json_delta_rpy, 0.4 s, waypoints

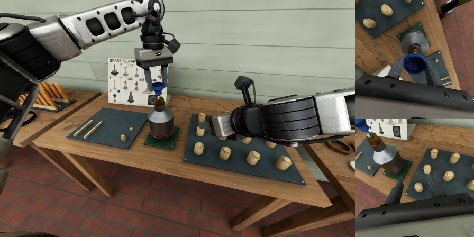R 430 -17 192, 61 45 -65, 59 -81 0, 57. L 510 189 262, -1 1 -100, -77 64 1, 49. Camera 123 20 443, 75 18 -63, 23 -97 0

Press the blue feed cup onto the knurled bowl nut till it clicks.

{"right": {"position": {"x": 0.0, "y": -0.2, "z": 0.0}, "rotation": {"roll": -0.1, "pitch": 0.1, "yaw": 0.0}}, "left": {"position": {"x": -1.2, "y": -1.4, "z": -14.5}, "grip": 0.35}}
